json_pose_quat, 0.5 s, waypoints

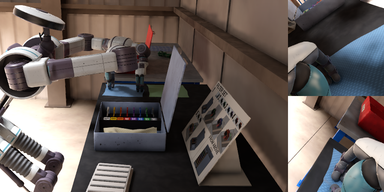R 459 375 868, 1 -1 -100, 0 100 -1, 13, tips 24 48 147, 30 79 151, 6 86 152. L 650 361 870, -1 0 -100, 1 100 0, 35, tips 22 -33 152, 30 -86 154, 5 -91 154. Base. Camera 593 -1654 1535, 4 94 -34, 100 -3 3
{"right": {"position": [0.459, 0.375, 0.868], "rotation": [0.005, 0.000, 1.000, -0.003], "gripper": 0.013, "thumb": [0.024, 0.048, 0.147], "index": [0.030, 0.079, 0.151], "middle": [0.006, 0.086, 0.152]}, "left": {"position": [0.650, 0.361, 0.870], "rotation": [0.003, -0.006, -1.000, 0.001], "gripper": 0.035, "thumb": [0.022, -0.033, 0.152], "index": [0.030, -0.086, 0.154], "middle": [0.005, -0.091, 0.154]}, "base": [0.000, 0.000, 0.000]}

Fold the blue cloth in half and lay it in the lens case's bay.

{"right": {"position": [0.460, 0.377, 0.870], "rotation": [0.005, 0.000, 1.000, -0.001], "gripper": 0.000, "thumb": [0.024, 0.060, 0.145], "index": [0.030, 0.067, 0.150], "middle": [0.006, 0.073, 0.151]}, "left": {"position": [0.651, 0.361, 0.869], "rotation": [0.004, -0.006, -1.000, 0.001], "gripper": 0.047, "thumb": [0.021, -0.023, 0.154], "index": [0.030, -0.090, 0.155], "middle": [0.005, -0.090, 0.154]}}
